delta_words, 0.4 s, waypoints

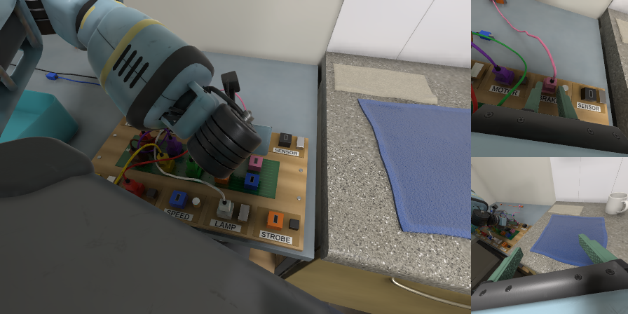R 447 163 15, -34 40 85, 93 -1 38, 110. L 20 358 316, 16 70 69, 97 -1 -22, 29. Base. Head 28 55. Camera 1264, 0 82 57, 100 0 0

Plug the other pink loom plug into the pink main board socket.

R right 0 L up 12 away 1 tipnear 3 B500500500
